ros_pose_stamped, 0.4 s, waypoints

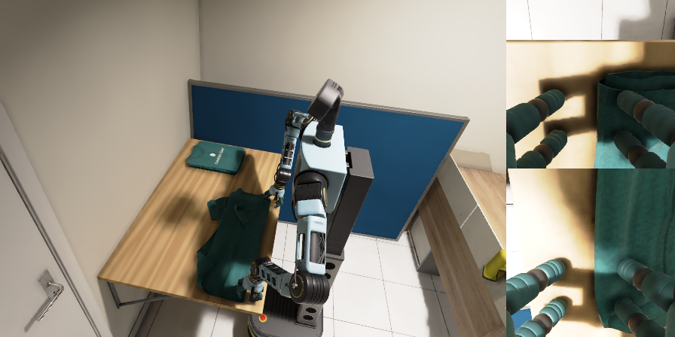R 204 -270 21, 17 0 -98, 98 0 17, 39, tips 18 -27 131, 19 28 131, -19 28 131, -19 -28 131. L 229 303 21, 17 0 -99, 99 0 17, 40, tips 18 28 131, 19 -28 131, -19 -27 131, -19 28 131. Base. Camera 179 992 1259, 9 -78 -62, -98 -18 8
right_pose: {position: {x: 0.2037, y: -0.2705, z: 0.0207}, orientation: {x: 0.704, y: 0.705, z: 0.063, w: 0.061}}
right_gripper: {position: 0.0391}
right_thumb: {thumb_x: 0.0184, thumb_y: -0.0274, thumb_z: 0.1306}
right_index: {index_x: 0.0186, index_y: 0.0279, index_z: 0.1311}
right_middle: {middle_x: -0.0186, middle_y: 0.0279, middle_z: 0.1312}
right_ring: {ring_x: -0.0186, ring_y: -0.0284, ring_z: 0.1313}
left_pose: {position: {x: 0.2289, y: 0.3034, z: 0.0206}, orientation: {x: 0.706, y: 0.703, z: 0.061, w: 0.060}}
left_gripper: {position: 0.0397}
left_thumb: {thumb_x: 0.0185, thumb_y: 0.0280, thumb_z: 0.1310}
left_index: {index_x: 0.0186, index_y: -0.0279, index_z: 0.1314}
left_middle: {middle_x: -0.0186, middle_y: -0.0274, middle_z: 0.1314}
left_ring: {ring_x: -0.0186, ring_y: 0.0278, ring_z: 0.1309}
base: {forward: 0.0000, left: 0.0000, turn_left: 0.000}

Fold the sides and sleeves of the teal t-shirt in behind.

right_pose: {position: {x: 0.2148, y: -0.2712, z: 0.0210}, orientation: {x: 0.704, y: 0.705, z: 0.063, w: 0.061}}
right_gripper: {position: 0.0395}
right_thumb: {thumb_x: 0.0184, thumb_y: -0.0276, thumb_z: 0.1307}
right_index: {index_x: 0.0186, index_y: 0.0278, index_z: 0.1304}
right_middle: {middle_x: -0.0186, middle_y: 0.0284, middle_z: 0.1306}
right_ring: {ring_x: -0.0186, ring_y: -0.0277, ring_z: 0.1306}
left_pose: {position: {x: 0.2396, y: 0.3035, z: 0.0209}, orientation: {x: 0.706, y: 0.703, z: 0.062, w: 0.060}}
left_gripper: {position: 0.0401}
left_thumb: {thumb_x: 0.0185, thumb_y: 0.0279, thumb_z: 0.1314}
left_index: {index_x: 0.0186, index_y: -0.0282, index_z: 0.1315}
left_middle: {middle_x: -0.0186, middle_y: -0.0278, middle_z: 0.1315}
left_ring: {ring_x: -0.0186, ring_y: 0.0279, ring_z: 0.1316}
base: {forward: 0.0000, left: -0.0001, turn_left: 0.000}
